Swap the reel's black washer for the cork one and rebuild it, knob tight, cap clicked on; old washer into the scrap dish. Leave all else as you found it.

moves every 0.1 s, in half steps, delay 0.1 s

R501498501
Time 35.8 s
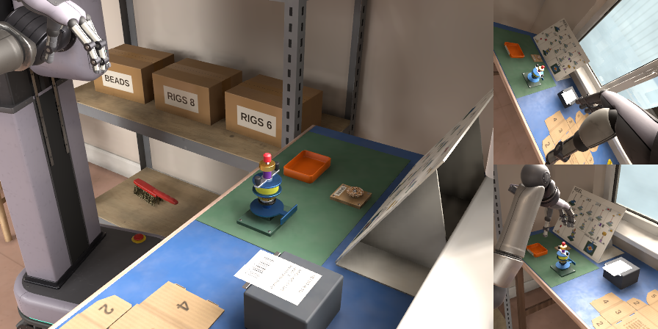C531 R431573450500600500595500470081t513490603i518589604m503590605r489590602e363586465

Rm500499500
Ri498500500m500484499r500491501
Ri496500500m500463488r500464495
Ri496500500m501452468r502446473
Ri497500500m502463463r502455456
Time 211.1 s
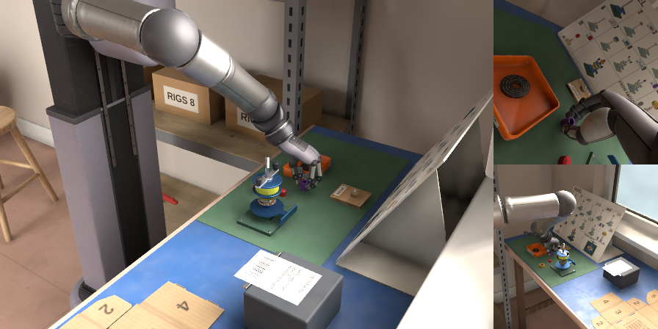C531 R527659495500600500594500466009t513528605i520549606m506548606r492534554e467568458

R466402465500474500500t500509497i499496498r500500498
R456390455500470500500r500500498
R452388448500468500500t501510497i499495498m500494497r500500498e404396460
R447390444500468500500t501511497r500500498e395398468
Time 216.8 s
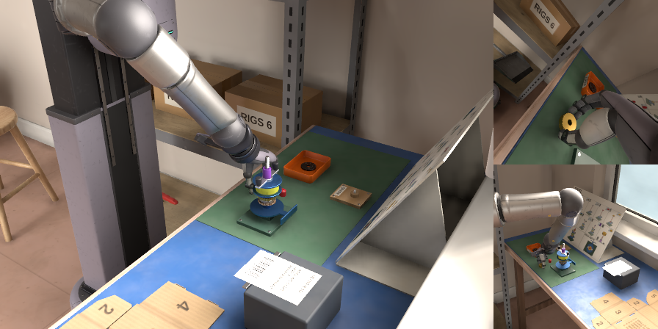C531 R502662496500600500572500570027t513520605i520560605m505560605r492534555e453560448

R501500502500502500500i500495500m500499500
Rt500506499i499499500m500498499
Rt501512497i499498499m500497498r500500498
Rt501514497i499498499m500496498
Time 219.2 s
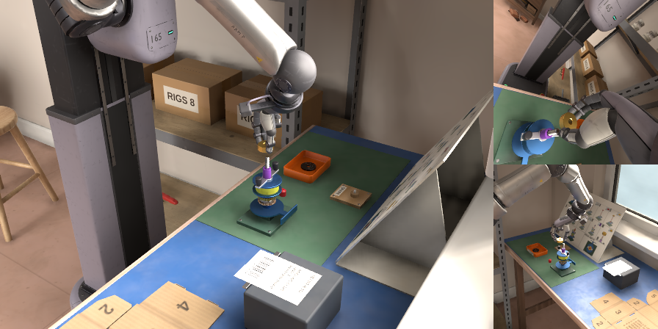C531 R506624474500600500466500594023t513522605i520558606m505558605r491536547e462532466

hold
hold
R501498502
hold
hold
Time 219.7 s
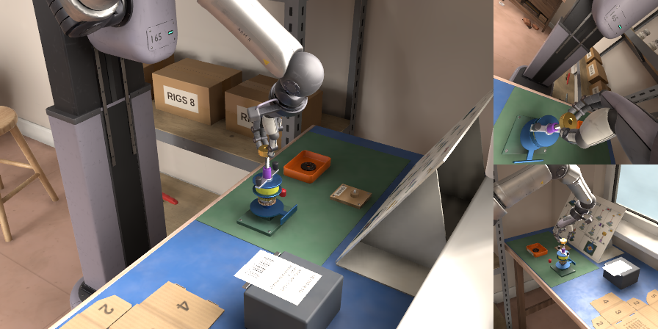C531 R506625471500600500460500591023t513522605i520558606m505558605r491536547e463535466

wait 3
R499498503
hold
hold
R499502503
R501508502
R500514500
R500518500
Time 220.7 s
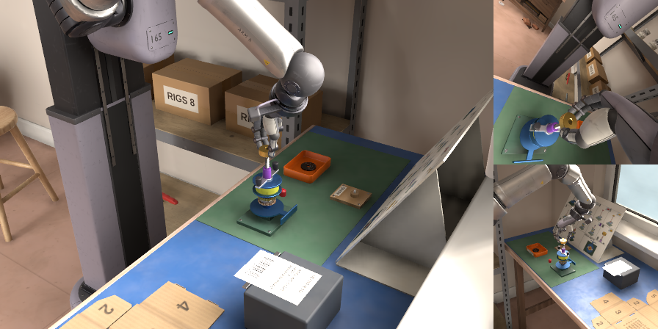C531 R506625471500600500460500592023t513522605i520558606m505558605r491536547e464535466

R498522501
R499522503
R499522503
R499520503
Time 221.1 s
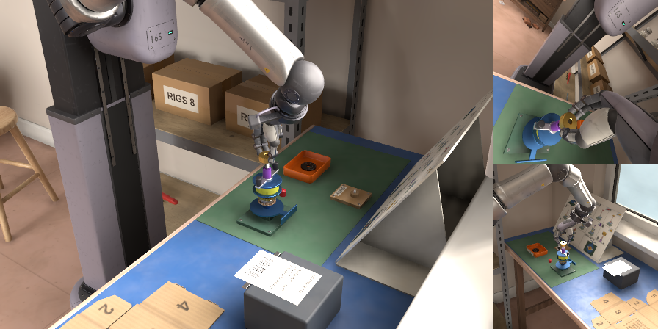C531 R506629471500600500460500592023t513522605i520558606m505558605r491536547e465537466

R499514503
hold
hold
hold
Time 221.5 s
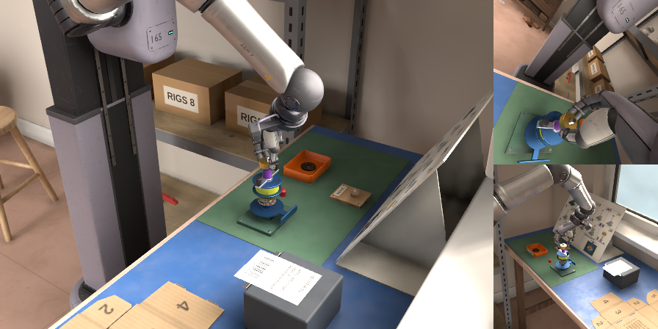C531 R506631471500600500460500592023t513522605i520558605m505558605r491536547e465539465

R499500503499544498500t500515496i500493498m499493498e480484489
R499500503499590498500
R498500504501626497500t500516495i499493498
R499500503502640499500t501516495m500494498e427456468
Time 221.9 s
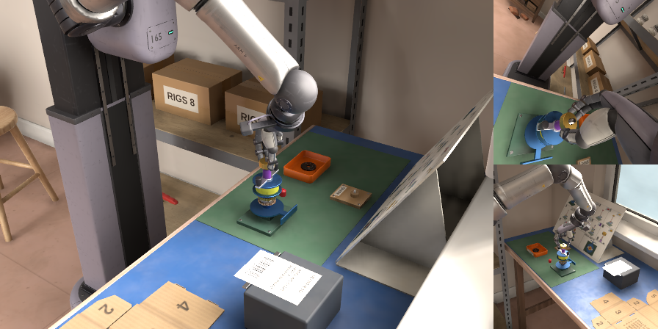C531 R506631471500600499478501598022t512522605i521557605m505557605r491536547e463537464

R499500503502644499500t502515496i499494499
R502500503502646499500
R502500503500646500500t503516495i499494498
R502500503500646500500
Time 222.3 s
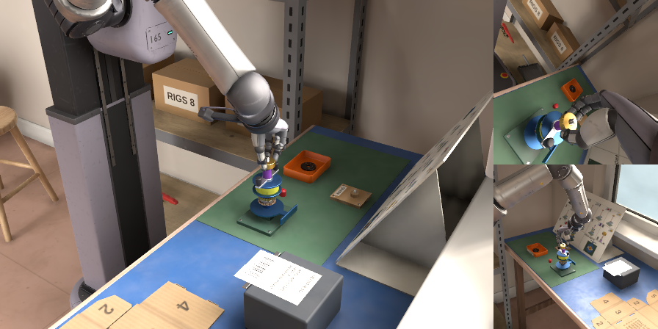C531 R506632471501600500554500584022t511521605i521556605m505556605r491536547e451530459

R501500504501644502500
R499500503501644502500
R498500501500644500500e444594434
R498498501500646500500t505518496i499496499m500496499
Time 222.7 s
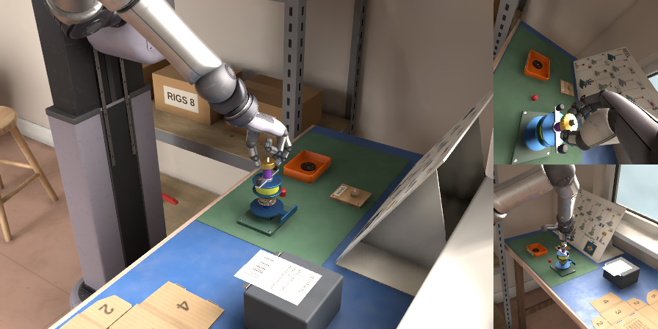C531 R506632471500600500598500517022t510521604i520555604m505556605r491536547e436533450

R500498500499646498500
R500498500498646497500t506516496i498494499m500493498e582538514
R503500501498646497500
R503500501498646497500
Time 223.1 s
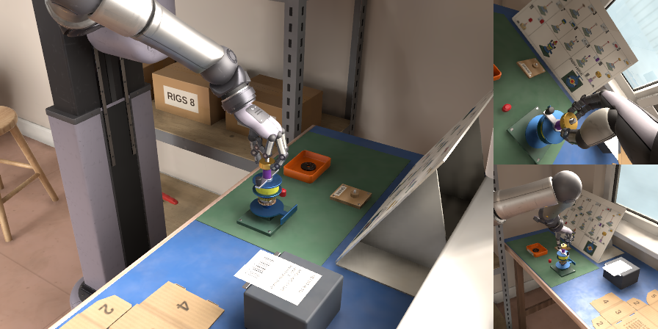C531 R506632471499600501580501440022t512523604i521558605m505558605r491536547e440543446

R501500502499646498500
R502500503497630499500t501512497i499494499m500495499
R502500503497554499500t500504499i500498499m500499499e537520518
R501500502498466501500t499499500i500501500m500501500
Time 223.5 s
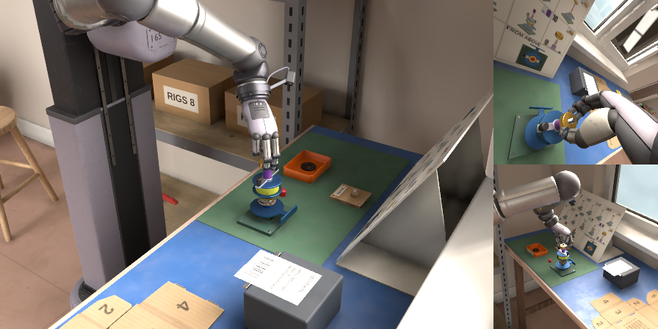C531 R506632471500600500512500401022t514522604i520558605m505557605r491536547e455548452

R501500502500398500500t500498500i500502500m500502500
R501500502500366500500t500497500i500504500m500504500
R499500503500354500500t499497500i500505500m500505500
R501498504500350500500t499495500m500505500r500499504e387482459
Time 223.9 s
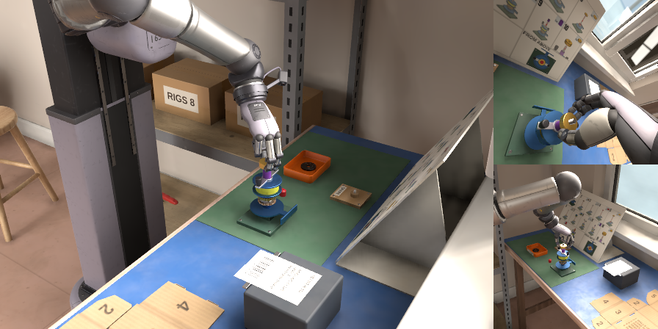C531 R506632471500600500544500410028t514519605i520560605m505559605r491536547e449546449

R499498506499350498500r501498505
R499498506499350498500m501502500r501498506
R499498506499352498500t500499500r500499504
R502498503501354497500r500500503
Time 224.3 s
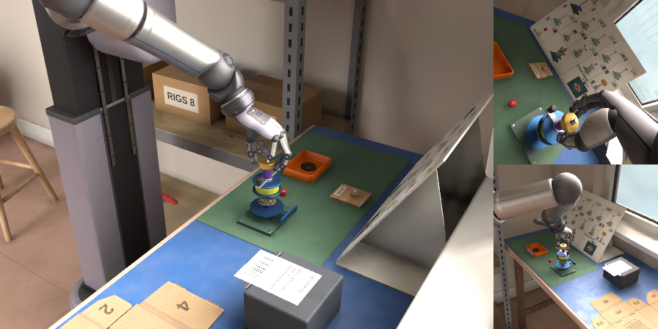C531 R506632471499600500596501473037t513514605i520564605m505564605r492534552e434543445

R503494501501356497500r500500502
R502492499501356497500
R497492499500354500500
R494496502499352503500e595512553
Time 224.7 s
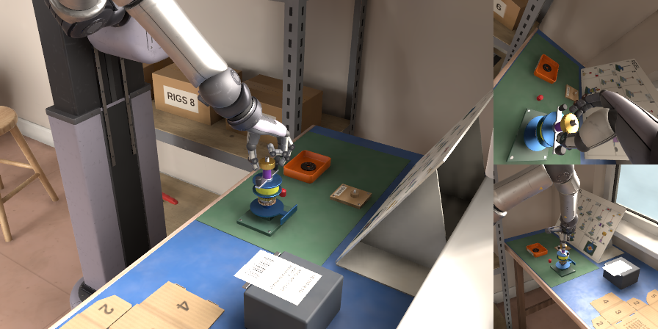C531 R507632471501600499586500552037t513514605i520564605m505564605r492534555e444529455

R494498502501350504500
R495498503501350504500
R495498503501352504500e579550537
R497498502499352503500
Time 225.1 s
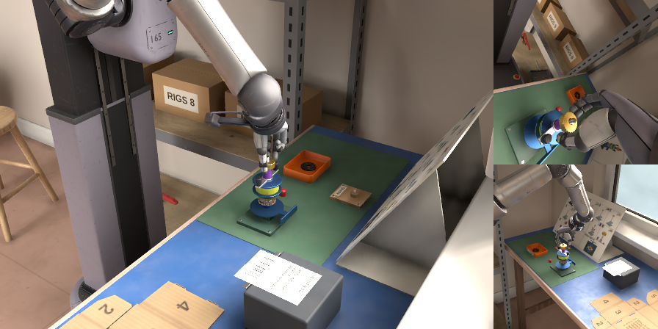C531 R506632471501600499518501598037t513514605i520564605m506564605r492534555e458533463

R497498502499354503500
R499498503499352503500t500504500i500497500m500497500
R498498504499352503500t500506500i500496500m500495500e543528538
R499498503499358503500i500496500e524524517
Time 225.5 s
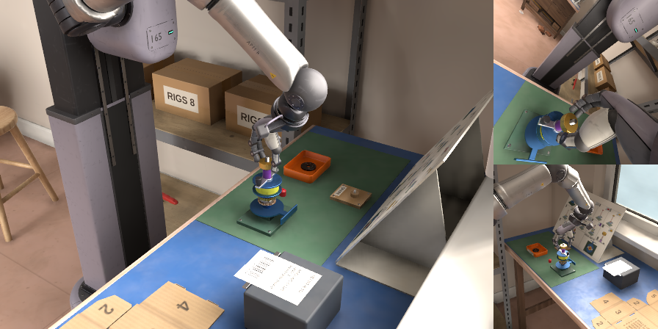C531 R506632471501600500439501579036t513515605i520563605m505564605r492534555e469540470

R501498502498396501500t500505500i500496500m500495500
R500498500498440501500t500500499i500496500m500495500e503510498
Ri500496500m500495500
Rt499499500i500496500m499500500
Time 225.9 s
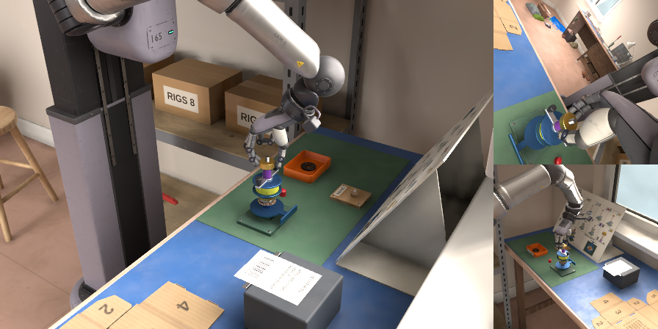C531 R506632471500600500404500527026t513519605i520558605m505558605r492534555e473542472

Rt499502500i499500500m500499500
R501498502t500509499i499498500m500497499r500500499
R501498502500522500500t501514497i499495499m500494498r500500497e489508481
R501498502502566499500t501511498
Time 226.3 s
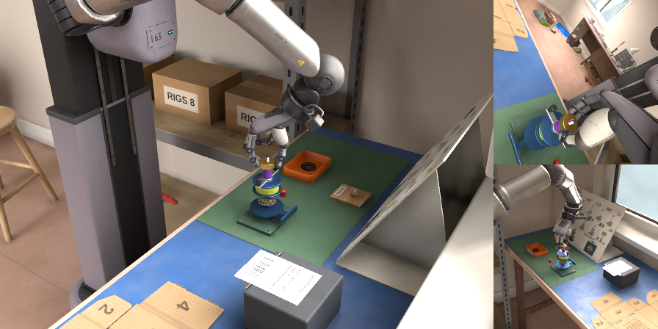C531 R506632471500600500403500524026t513518605i520557605m505557605r492534555e472543472

R498498501501608497500t500511498i499493498m500493498
R498498501499634498500i499493498r500500498
R498498501500644500500r500500498
R501498502500646500500t502512497m499493497r500500498
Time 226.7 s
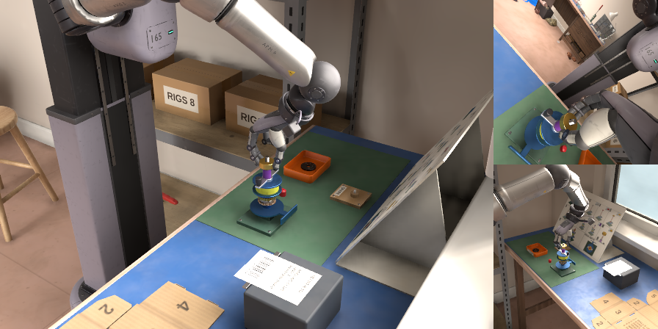C531 R506632471501600499425501566024t512520604i520556605m505556605r492534552e467544465

R501498502502648499500t503514496m499492497r500500498
R500498500502648499500t504516496i499493498m499491497r500500498
R500498500502650499500r500501498
R499498503503648501500
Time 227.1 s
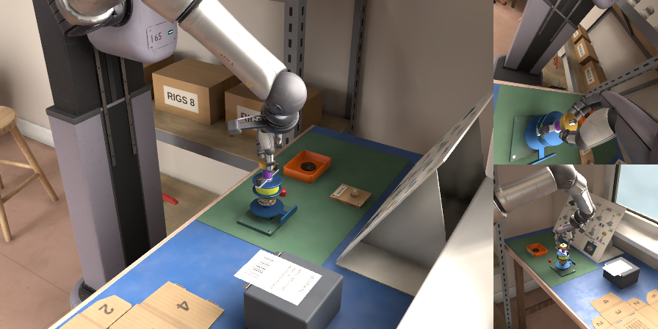C531 R506632471501600499497501600023t512520604i520556605m505556605r492534549e455539456

R498496501502648499500i499492498r500501499
R498498501502648499500
R498498501500648500500
R499498503500648500500r500501499
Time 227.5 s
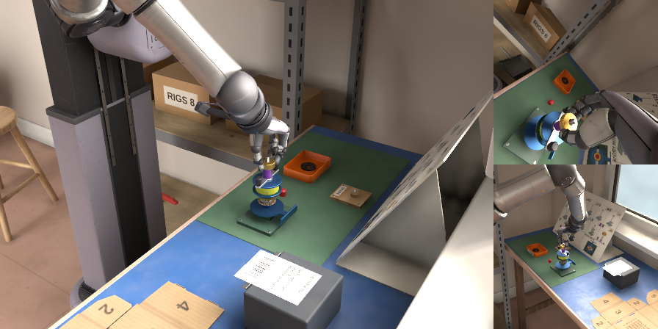C531 R506632471500600500573500569023t513520604i520555605m504555605r492535548e442533452

R498498501500648500500e480506489
R498498501500648500500
R497498502498648501500
R497496502498648501500e565520516
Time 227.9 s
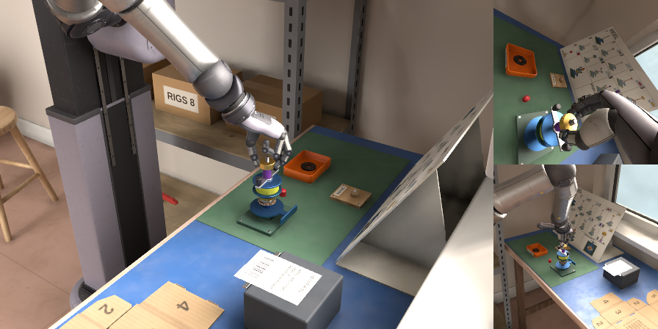C531 R506632471500600501600500492022t512520604i520555605m504555605r492536547e438532451

R498498504497648499500
R498498504497648499500
R499498503497648499500
R501496504497648499500
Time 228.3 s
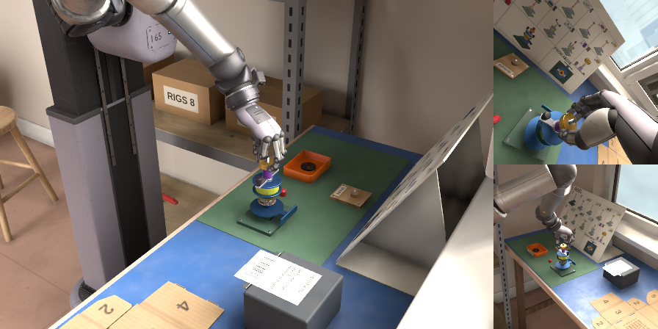C531 R506632471500600501560500420022t513520604i520555605m504555605r492536547e450536455

R501496504500606500500t501509498i499496499m500496499
R501496504500518500500t500501500i500499500m500499500
R501498504500434500500t500499500i500501500m500501500
R499498503500382500500t501497500i500503500m500502500e434476465
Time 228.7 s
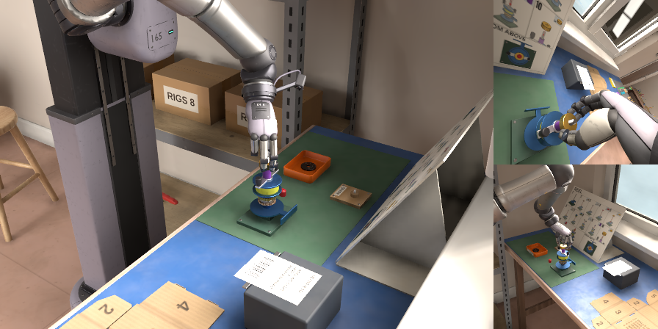C531 R506632471500600500504500400024t512519605i520555605m504555606r492536547e460539460

R501498504500360500500t500497500i500504500m500504500
R498498504498354501500t500495500i500507500m500508500r500499502
R498498504498350501500t500497500r500499504
R496498505500350500500t500499500m501504500r500499504
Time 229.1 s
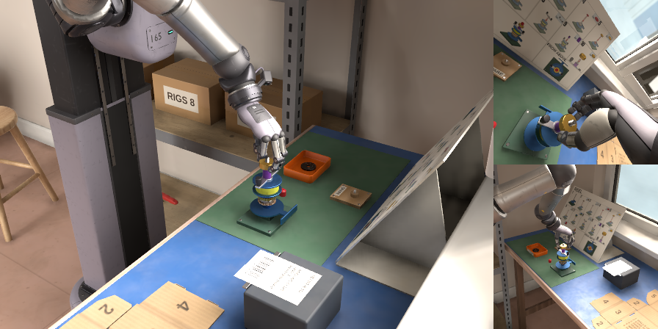C531 R507632471500600500568500427032t513515605i520560605m504560606r492536547e448535454

R496498505500350500500r500499505
R498498504499352498500r500499504
R498498504499352498500r500499504
R497498502500352500500i499500500
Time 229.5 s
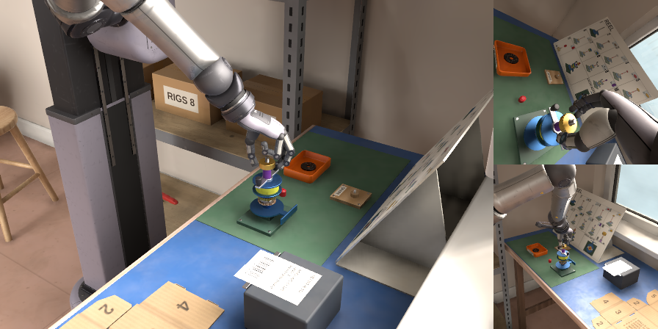C531 R507632471500600500600500502037t513514605i521564605m505564606r492534553e438532451

R497500502499350503500e548512513
R494500502499350503500
R494498502499352503500
R497498502499352503500e581542522
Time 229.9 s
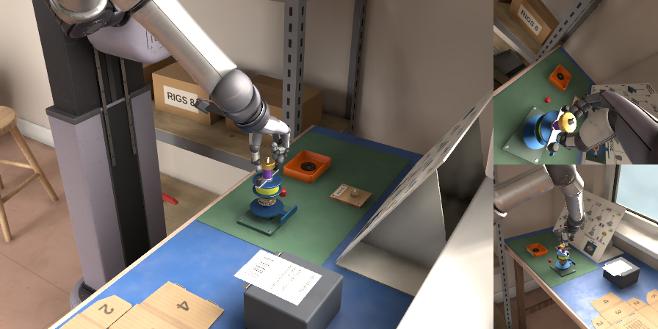C531 R507632471501600499565500576037t513514605i520564605m505564606r492533555e444533453

R497498502499352503500
R498498504501352504500
R498498504501352504500
R499498503499352503500
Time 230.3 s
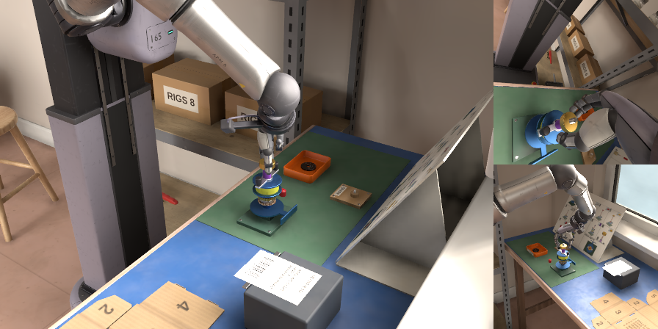C531 R506632471501600499487501599037t513514605i520564605m505564606r492533555e457540457

R499498503501352502500t500506500i500495500m500494500
R499498503501352502500
R499496503499374503500i500495500m500494500
R499498503499418503500t500505500i500495500m500494500
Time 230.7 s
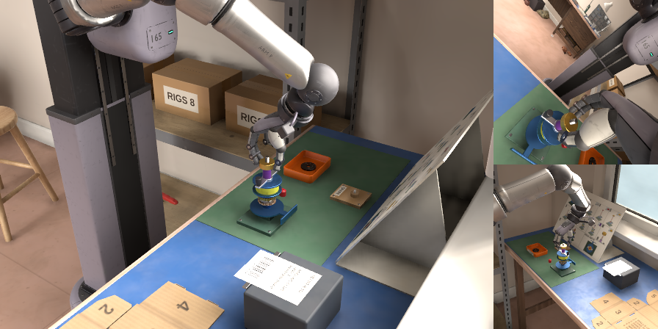C531 R506632471501600500418501557029t513518605i520560605m505560606r492533555e468545465

R499498503t500505500i500495500m500499500
Rt500501500i500499500m500498499
Rt500507498i500497499m500496498r500500499
Rt500513496i499494498m500493497r500500498
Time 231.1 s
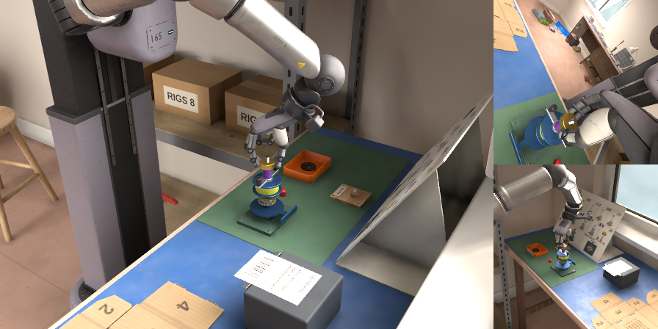C531 R506632471500600500403500524025t513520605i520558606m505558606r492533555e471544469

R499498503500504500500t501517495i499492498m500491497r500500497
R498498501500542500500
R498498501499588498500t500516496i499492498m500491497r500500498
R498498501499624498500r500500498e460494457
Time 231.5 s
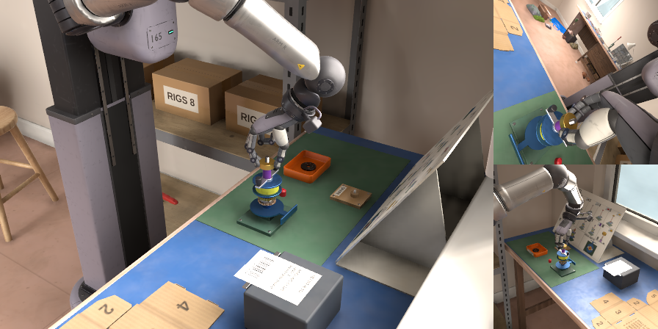C531 R506632471500600500406500535023t513521604i520557605m505557606r492533552e471545469

R499498503500640500500t500511498i500495499m500493498r500500498
R499498503502646499500t501511497r500500498
R501498502502648499500r500500498
R501498502502648499500t502512497i499496499r500500498
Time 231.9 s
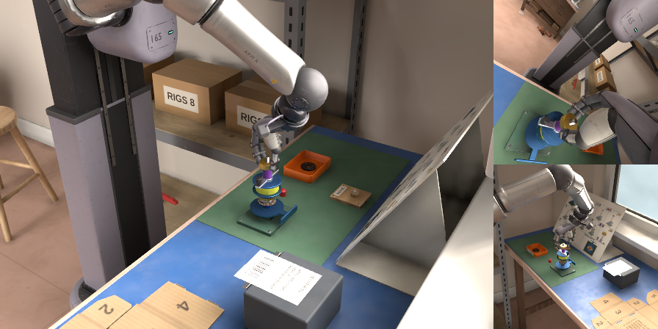C531 R506632471500600499457501590023t512520605i520556605m506557606r492533550e464543461

R501498502502648499500r500501498
R501498502502648499500t502513497i499495499
R501498502500648500500
R501498502500648500500t502514496m499492497r500501499
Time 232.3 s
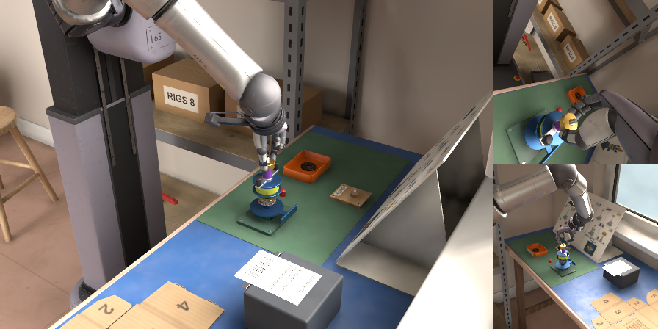C531 R506632471501600500538500592023t513521604i520556605m506557606r492534548e450537454

R501498502500650500500t502516496i499494498
R500498500500650500500t502517495m499492497
R500498500500648500500r500501499e465504485
R500498500500648500500
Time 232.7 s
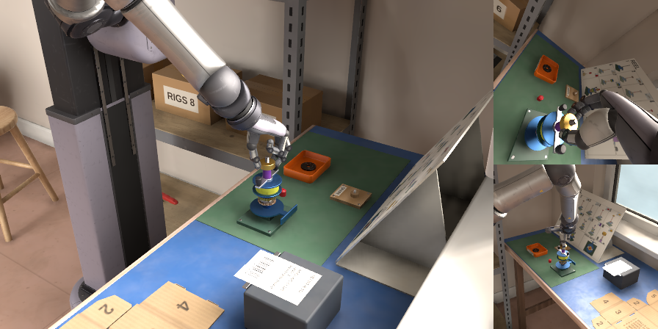C531 R506632471500600500594500533023t513520604i520555605m505556605r492535547e440531452

R499498498498648501500
R499498498498648501500
R498498501497648499500
R498498501497648499500
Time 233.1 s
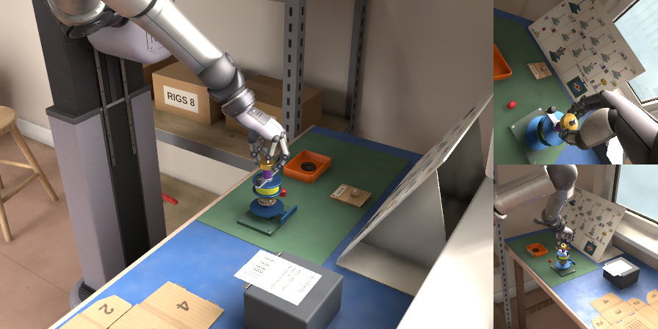C531 R506632471499600501588501452023t513521604i520556605m505556605r492536546e441535451

R498498501497648499500
R498498501497648499500
R499498503497638499500t502513497i499495499m500493498e573536535
R499498503498564501500t501505499i500498499m500497499
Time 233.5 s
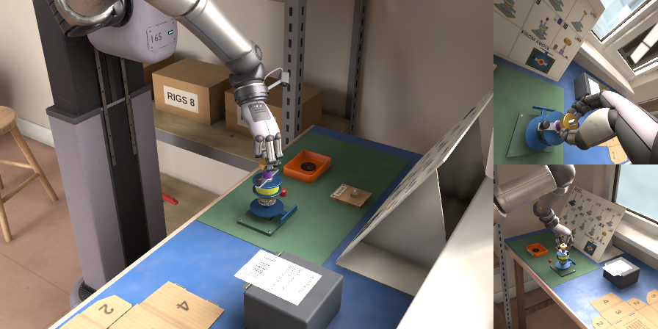C531 R506632471500600500523500403023t513521604i520556605m505556605r492536546e455538457

R498498501500474500500t500499500i500501500m500501500
R498498501500402500500t500498500i500502500m500502500
R497498502500368500500t500497500i500503500m500503500
R498498504498356501500t499497500i500505500m500505500
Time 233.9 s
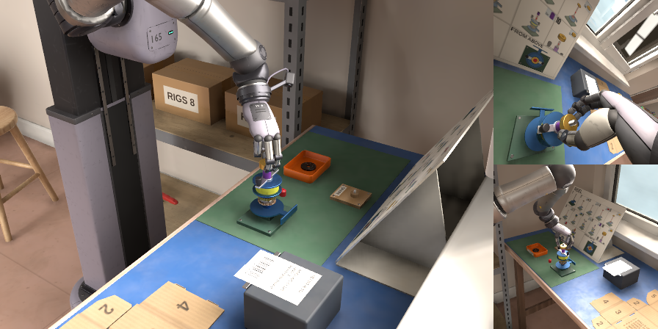C531 R506632471500600500533500406027t514518604i520557605m505558606r492536546e457539457

R498498504498352501500t499496500i500505500m500506500r500499504
R498498504500350500500i500504501r500498505
R496498505500350500500t500499500r500498507
R496498505500350500500i500502500
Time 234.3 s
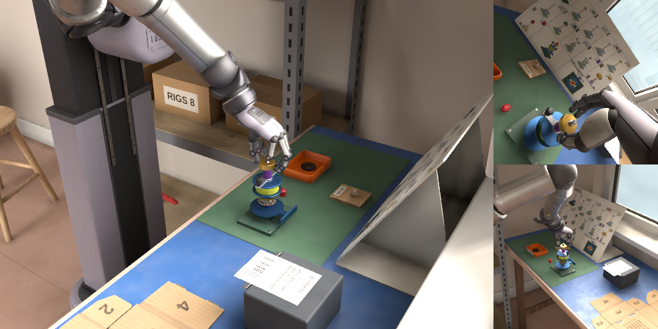C531 R507632471500600500592500461037t513514604i520563605m505564606r492534550e443535451

R498498504499350498500r500500504
R497498502500350500500
R497500502500352500500e542502515
R494500502499352503500
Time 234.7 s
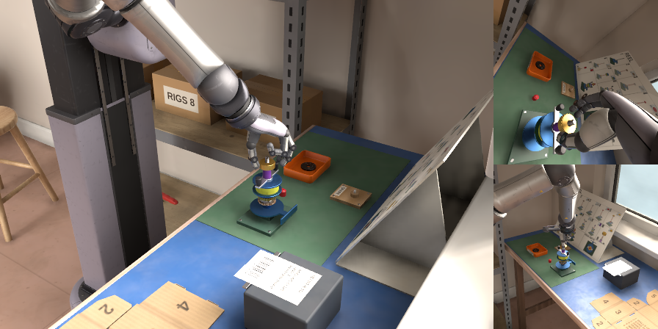C531 R507632471501600499590500543037t513514604i520564605m505564606r492534555e439532452

R495498503499352503500
R495498503499350503500
R495498503499352503500
R497498502499352503500
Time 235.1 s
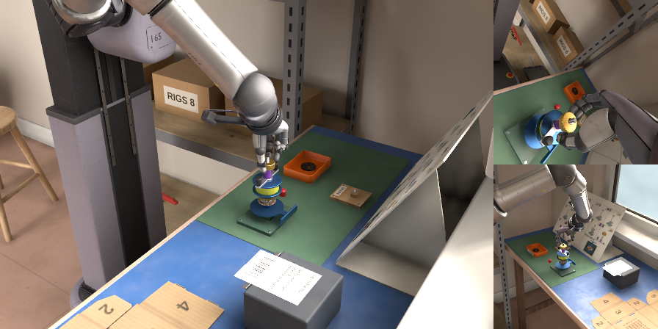C531 R506632471501600499528501596037t513514604i520564605m505564606r492534555e449535454

R497498502501352504500
R499498503501352504500e582538552
R499498503499354503500t500504500i500497500m500496499
R501498504501354502500t500505500i500495500m500494499
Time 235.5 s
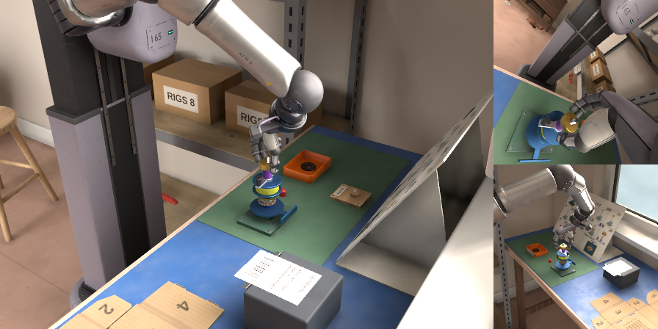C531 R506632471501600499448501585037t513514604i520564605m505564606r492534555e462543460

R499498503499358503500t500505500
R499498503499394503500t500505500i500495500m500495500
R499498503499438503500t500504500i500496500m500496500
Rt499499500i500495500m500498500
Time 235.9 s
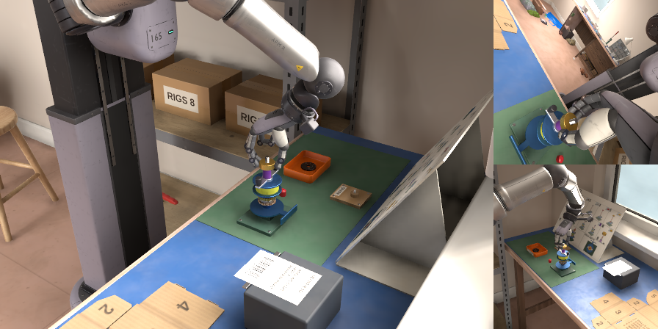C531 R506632471500600500405500530026t513520605i520559605m505558605r492534555e471544469

R498498501500492500500t500503499i499499500
Rt500509498i499497499m500497499r500500498
Rt501516496i499495498m500494498
R499498503500522500500t501516496i499493498r500500497
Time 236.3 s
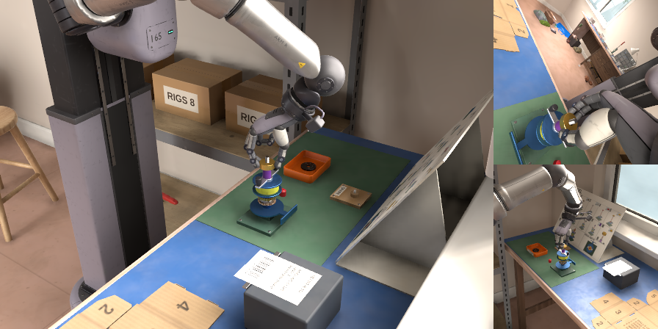C531 R506632471500600500403500523024t513521604i520558605m505557605r492534554e472544470

R498498501500566500500t501516496i499492498m500493497
R498498501499608498500m500492497r500500498
R498498501499634498500r500500498
R498498501500644500500m500493498r500500498
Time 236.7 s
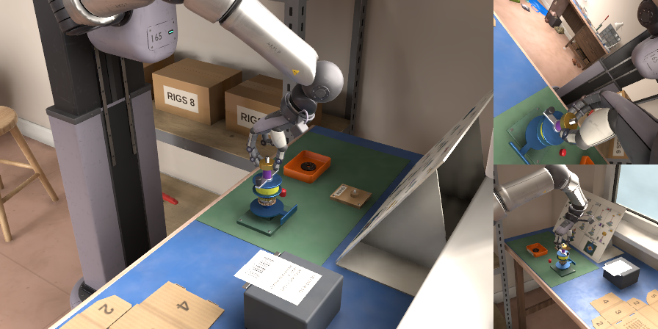C531 R506632471500600499418501558023t512521604i520557605m505557605r492534552e470545467

R499498503502648499500e429472447
R499498503502648499500t503515496r500500498
R499498503502648499500
R499498503502648499500
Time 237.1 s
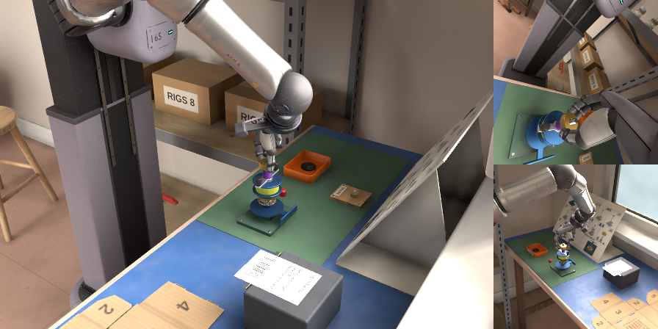C531 R506632471501600499487501599023t513521604i520557605m505557605r492534549e459541458

R499498503502648499500r500501498
R501498502502650499500
R501498502502650499500
R501498502500648500500
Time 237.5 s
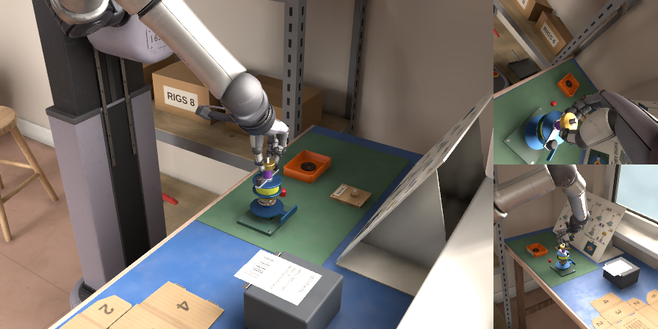C531 R506633471500600500565500576023t513521604i520556605m505556605r492535547e445534453

R501498502500648500500i499494499r499501499e456496486
R499498503500648500500
R498498501500648500500
R498498501498648501500
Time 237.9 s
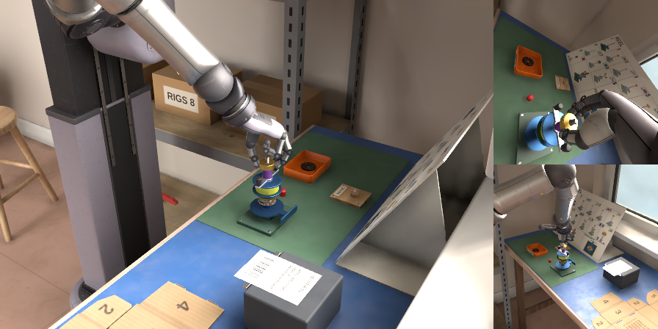C531 R506632471500600500600500502023t513520604i520556605m505556605r491536547e438532451

R500498500498648501500e567526512
R501498502497648499500
R501498502497648499500
R499498503497648499500
